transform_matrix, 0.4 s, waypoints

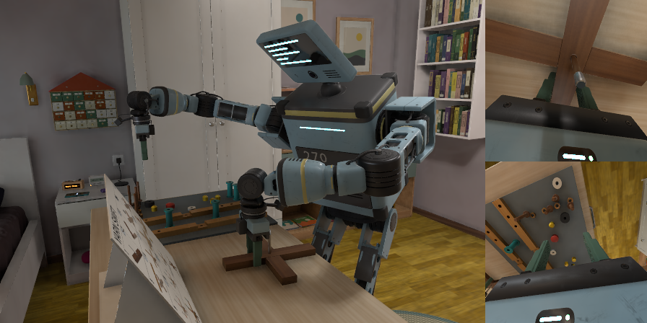R 483 -578 217, -2 -2 -100, -52 -86 2, 64. L 547 33 16, 1 -1 -100, 49 87 0, 40. Base. Camera 1213 634 482, -71 -67 -22, -68 73 -3
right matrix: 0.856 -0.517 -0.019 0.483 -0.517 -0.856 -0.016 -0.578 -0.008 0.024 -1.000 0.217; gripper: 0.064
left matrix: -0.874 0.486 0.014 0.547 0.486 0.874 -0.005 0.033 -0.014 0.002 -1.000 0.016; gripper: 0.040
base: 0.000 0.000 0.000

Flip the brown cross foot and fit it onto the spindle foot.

right matrix: 0.856 -0.517 -0.016 0.483 -0.517 -0.856 -0.008 -0.578 -0.010 0.015 -1.000 0.194; gripper: 0.058
left matrix: -0.874 0.485 0.008 0.547 0.485 0.874 0.000 0.033 -0.006 0.004 -1.000 0.015; gripper: 0.031
